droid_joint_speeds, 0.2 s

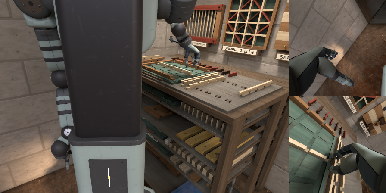R joints 131 -2 -11 122 25 -1 70, 400 -385 922, -6 1 -100, 18 -98 -2, 28, tips 13 19 105, 20 59 105, 5 60 105, -8 34 56. L joints 25 1 9 54 35 66 43, 156 258 491, 7 3 -100, -90 -42 -7, 81, tips 13 10 103, 18 -89 104, 3 -89 105, -11 -90 102. Torso joints 767. Base. Camera -556 -69 1150, 91 -7 -40, -6 -100 3

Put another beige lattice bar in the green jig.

[0.01, 0.00, 0.00, 0.02, 0.00, 0.01, 0.01, 0.65, 0.000, 0.000, 0.000, 0.000, 0.000, 0.000, 0.000, 0.000, 0.000, 0.000, 0.000, 0.000, 0.00, 0.00, 0.00, 0.00, 0.00, 0.00, 0.00, 0.00, 0.000, 0.000, 0.000, 0.000, 0.000, 0.000, 0.000, 0.000, 0.000, 0.000, 0.000, 0.000, 0.000, 0.014, -0.041, -0.44]
